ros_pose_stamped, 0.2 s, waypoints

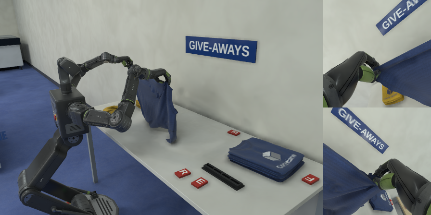R 533 -346 437, 59 0 -81, 81 0 59, 0, tips 17 46 122, 22 60 126, 4 58 126, -13 50 122, -27 53 109. L 567 262 431, 57 7 -82, -81 -11 -57, 0, tips 16 -47 121, 22 -58 126, 5 -55 124, -12 -50 122, -28 -53 110. Base. Camera -217 -1664 828, 45 83 -34, 87 -49 -3
right_pose: {position: {x: 0.5326, y: -0.3459, z: 0.4369}, orientation: {x: 0.671, y: 0.674, z: 0.220, w: 0.218}}
right_gripper: {position: 0.0000}
right_thumb: {thumb_x: 0.0172, thumb_y: 0.0457, thumb_z: 0.1218}
right_index: {index_x: 0.0218, index_y: 0.0597, index_z: 0.1264}
right_middle: {middle_x: 0.0036, middle_y: 0.0580, middle_z: 0.1262}
right_ring: {ring_x: -0.0128, ring_y: 0.0505, ring_z: 0.1215}
right_little: {little_x: -0.0272, little_y: 0.0528, little_z: 0.1091}
left_pose: {position: {x: 0.5675, y: 0.2615, z: 0.4312}, orientation: {x: -0.717, y: 0.628, z: -0.199, w: 0.226}}
left_gripper: {position: 0.0000}
left_thumb: {thumb_x: 0.0159, thumb_y: -0.0469, thumb_z: 0.1207}
left_index: {index_x: 0.0216, index_y: -0.0583, index_z: 0.1258}
left_middle: {middle_x: 0.0051, middle_y: -0.0549, middle_z: 0.1243}
left_ring: {ring_x: -0.0125, ring_y: -0.0504, ring_z: 0.1217}
left_little: {little_x: -0.0275, little_y: -0.0527, little_z: 0.1095}
base: {forward: 0.0000, left: 0.0000, turn_left: 0.000}

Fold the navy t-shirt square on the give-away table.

right_pose: {position: {x: 0.5318, y: -0.3477, z: 0.4380}, orientation: {x: 0.671, y: 0.673, z: 0.218, w: 0.220}}
right_thumb: {thumb_x: 0.0213, thumb_y: 0.0817, thumb_z: 0.0979}
right_index: {index_x: 0.0191, index_y: 0.0314, index_z: 0.1128}
right_middle: {middle_x: 0.0050, middle_y: 0.0436, middle_z: 0.1189}
right_ring: {ring_x: -0.0127, ring_y: 0.0511, ring_z: 0.1214}
right_little: {little_x: -0.0271, little_y: 0.0527, little_z: 0.1091}
left_pose: {position: {x: 0.5666, y: 0.2651, z: 0.4314}, orientation: {x: -0.719, y: 0.626, z: -0.199, w: 0.226}}
left_thumb: {thumb_x: 0.0215, thumb_y: -0.0795, thumb_z: 0.0989}
left_index: {index_x: 0.0195, index_y: -0.0317, index_z: 0.1129}
left_middle: {middle_x: 0.0048, middle_y: -0.0437, middle_z: 0.1186}
left_ring: {ring_x: -0.0125, ring_y: -0.0508, ring_z: 0.1218}
left_little: {little_x: -0.0274, little_y: -0.0535, little_z: 0.1095}
base: {forward: -0.0605, left: -0.0059, turn_left: -0.001}
